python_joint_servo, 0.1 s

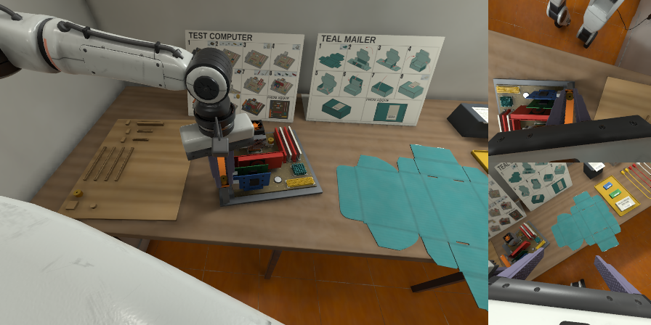R joints 120 56 -69 126 -72 107 -85, 369 -219 390, 42 3 -91, -34 -92 -19, 128. L joints 103 49 -107 120 94 -79 -68, 386 191 120, 0 0 -100, -68 74 0, 18. Torso joints 385. Base. Camera 140 30 530, 59 26 -77, 40 -92 0
right.servo_j([2.088, 0.985, -1.199, 2.192, -1.260, 1.870, -1.476])
right.gripper.move(0.128)
left.servo_j([1.792, 0.849, -1.868, 2.090, 1.638, -1.385, -1.187])
left.gripper.move(0.018)
torso.move(0.385)
base.move(0.000, 0.000, 0.000)

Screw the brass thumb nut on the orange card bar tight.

right.servo_j([2.085, 0.985, -1.201, 2.194, -1.263, 1.868, -1.475])
left.servo_j([1.772, 0.860, -1.847, 2.094, 1.619, -1.397, -1.675])
left.gripper.move(0.012)
torso.move(0.386)
